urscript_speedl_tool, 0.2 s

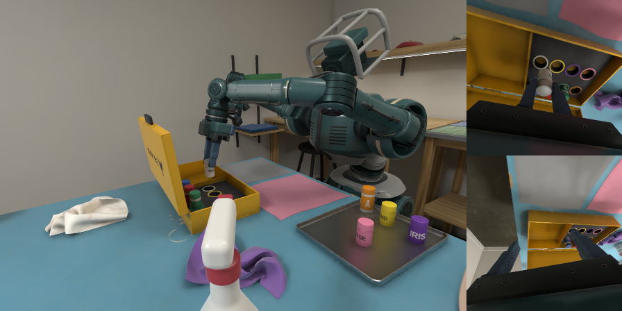R -57 172 912, -33 86 -38, 76 0 -65, 100. L -84 221 686, -24 96 -13, 48 0 -88, 28. Base. Camera 338, -2 29 96, 100 6 0

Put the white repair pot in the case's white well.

speedl(in_tool([0.000, 0.000, 0.000, 0.00, 0.00, 0.00]), a=5) # right
rq_move(23) # right
speedl(in_tool([0.006, -0.053, 0.076, 0.00, 0.04, 0.01]), a=5) # left
rq_move(203) # left
set_base([0.000, 0.000, 0.00])
